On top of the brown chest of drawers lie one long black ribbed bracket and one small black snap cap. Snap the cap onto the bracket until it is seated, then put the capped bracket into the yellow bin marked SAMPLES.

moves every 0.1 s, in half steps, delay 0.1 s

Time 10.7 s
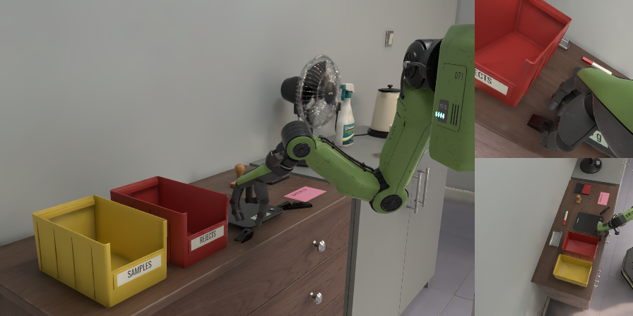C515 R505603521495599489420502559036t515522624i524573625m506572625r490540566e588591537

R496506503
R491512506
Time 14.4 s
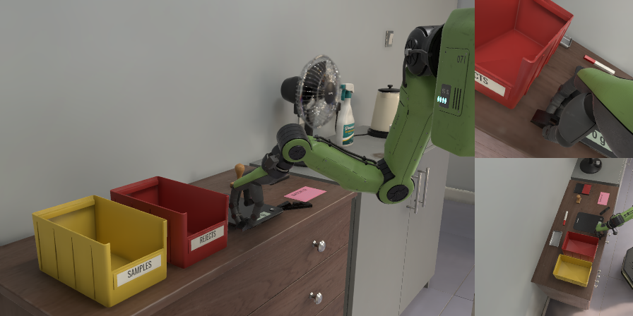C515 R503602522496599488420504559017t516531624i523563625m507562625r490543556e590581536

R500458500e500458500
R500458500e500458500
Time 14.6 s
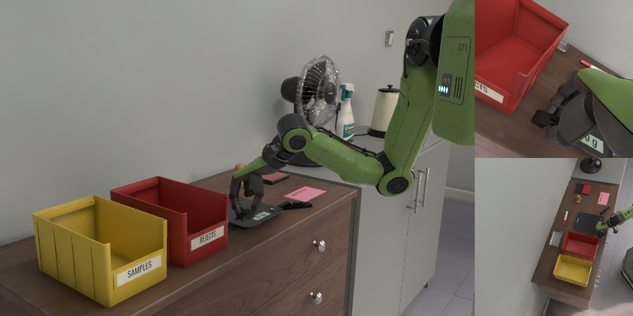C515 R503599522496599489420504559017t516531624i523563625m507562625r490543556e590578536

R500456500e500458500
R500458500e502456500
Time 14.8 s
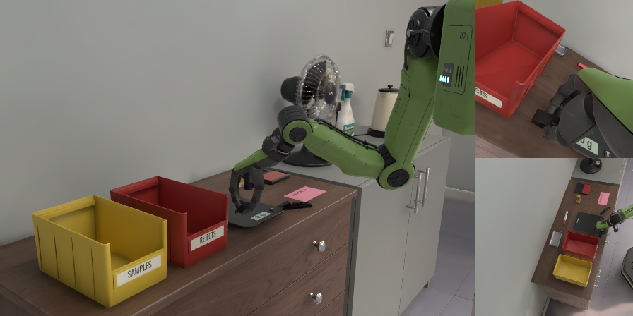C515 R503594522496599489420504559017t516531624i523563625m507562625r490543556e590574536

R500456500e500456500
R500456500e500456500
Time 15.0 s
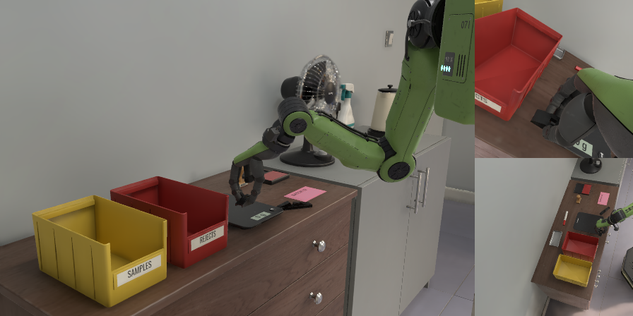C515 R503590522496599489420504559017t516531624i523563625m507562625r490543556e590569536

R500456500e500456500
R500458500e502456500
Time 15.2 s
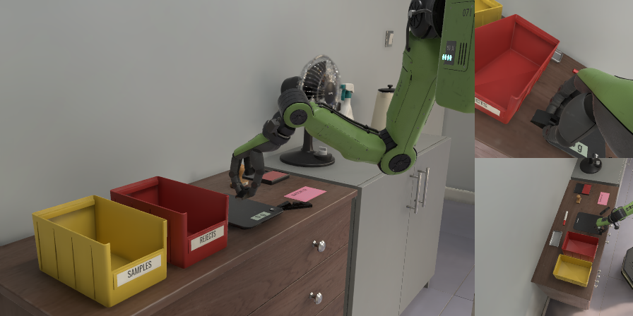C515 R503585522496599489420504559017t516531624i523563625m507562625r490543556e590565536

R500456500e502456500
R500456500e500456500
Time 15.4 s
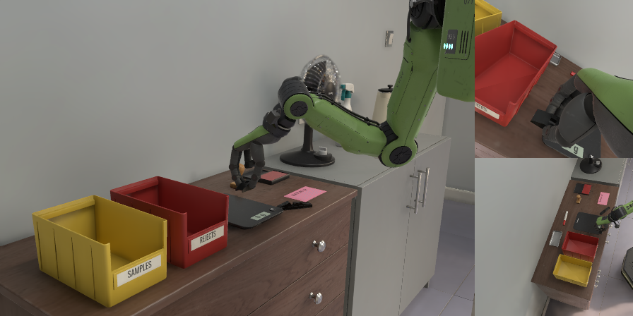C515 R503580522496599488420504559017t516531624i523563625m507562625r490543556e590560536

R500458500e502458500
R500466500e504458499
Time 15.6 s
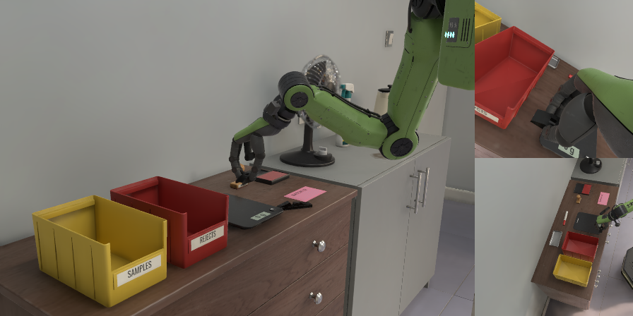C515 R503576522496599488420504559017t516531624i523563625m507562625r490543556e590555536

R500476500e506466499
hold
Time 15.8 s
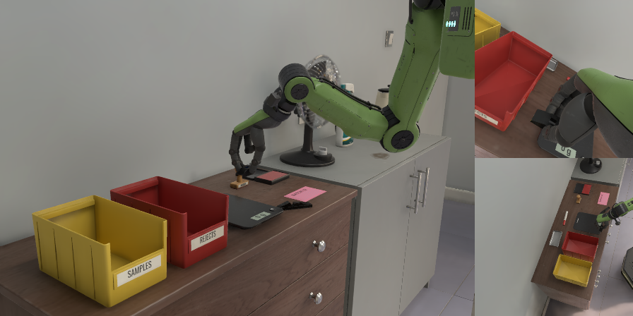C515 R503572522496599488420504559017t516531624i523563625m507562625r490543556e590551536

hold
hold
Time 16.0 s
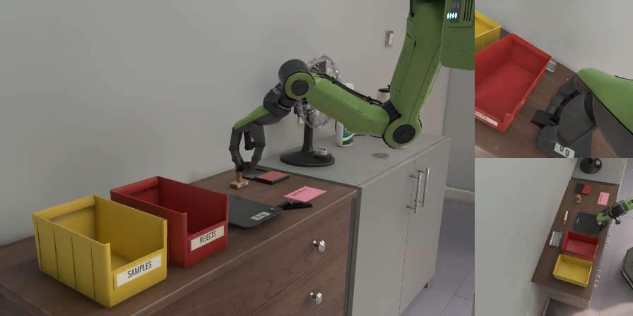C515 R503571522496599488420504559017t516531624i523563625m507562625r490543556e591549536

hold
hold
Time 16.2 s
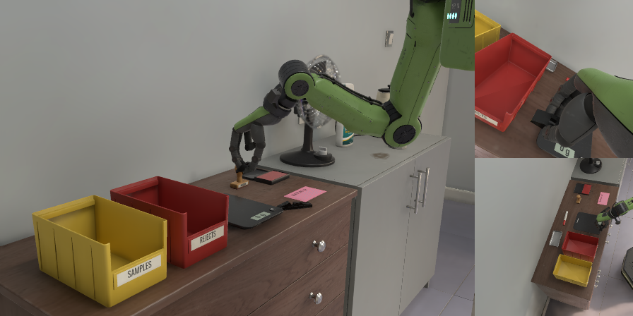C515 R503571522496599488420504559017t516531624i523563625m507562625r490543556e591549536

R509512514500504500500
R519526535502512500500
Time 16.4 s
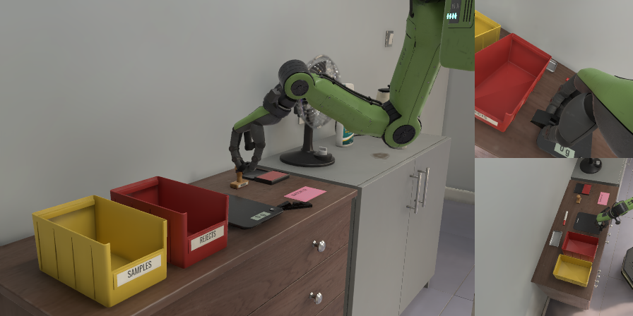C515 R504572523496599488420504560017t516531624i523563625m507562625r490543556e592549537

R530544557502518500500
R537554572502522502500
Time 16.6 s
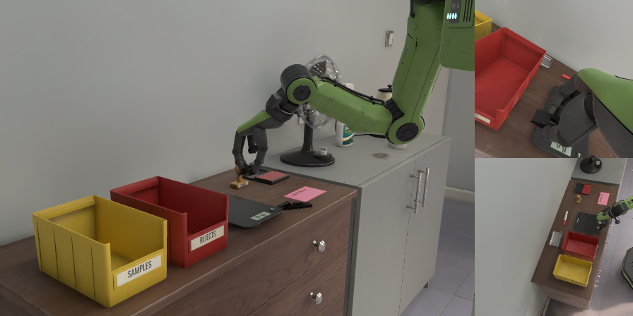C515 R506574527496599489423504564017t516531624i523563625m507562625r490543556e593548539

R543558579502524502500
R545558583502526502500
